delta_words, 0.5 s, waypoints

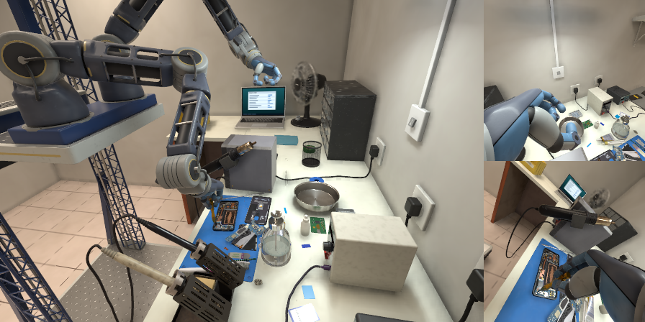R -117 415 553, -6 99 11, 51 -6 86, 1, tips 13 33 103, 20 46 105, 4 48 105, -9 32 49. L 72 127 786, -14 71 -69, -98 0 20, 14, tips 14 -21 91, 14 -58 92, 5 -36 62, -9 -34 55. Camera 516, -3 45 89, 100 6 0

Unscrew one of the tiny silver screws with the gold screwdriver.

R right 1 down 2 near 2 ccw 58 close 1t501515494i498493497m501490495r500500500 L right 0 open 1t500500500i501500500m500500500r500500499
